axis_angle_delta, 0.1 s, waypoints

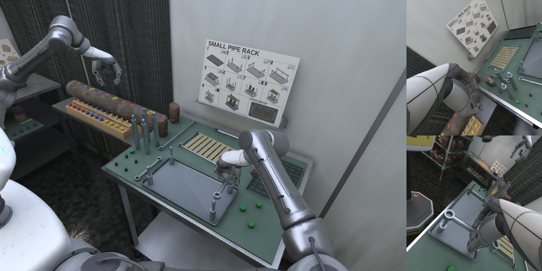R 558 -269 144, 0 0 -100, 0 100 0, 1, tips 18 38 122, 19 62 124, 7 49 68, -11 46 60. L 611 325 335, 0 0 -100, -87 49 0, 35, tips 14 -25 134, 26 -76 135, 6 -76 135, -11 -44 71. Base. Camera 40 -458 745, 70 39 -60, 52 -85 4

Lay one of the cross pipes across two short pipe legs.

right position: 0.1 0.8 -0.2; rotation: 0.58 -0.43 0.69 0.5; gripper: 0.1; thumb: 0.0 1.0 -0.4; index: 0.2 -1.1 -0.6; middle: 0.0 -0.1 0.1; ring: 0.0 -0.1 0.1
left position: 0.0 -0.1 0.0; gripper: 3.5; thumb: 0.0 0.0 0.0; index: 0.0 0.0 0.0; middle: 0.0 0.0 0.0; ring: 0.0 0.0 0.0
base: 0.0 0.0 0.0
